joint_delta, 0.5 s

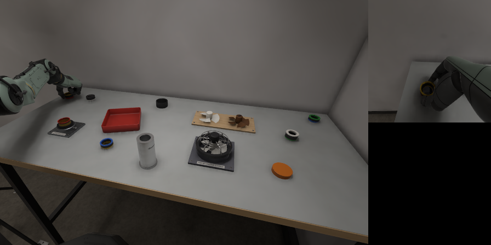R joints -22 8 84 -14 -48 64, 652 222 886, 22 44 -87, 90 -45 0, 23, tips 20 26 149, 20 85 150, 8 52 82, -13 49 74. Torso joints 787. Base. Camera -221 -498 1312, 84 8 -54, 10 -99 1

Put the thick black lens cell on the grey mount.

R508481660544369432485t501513498i501487498m500501495r500502495
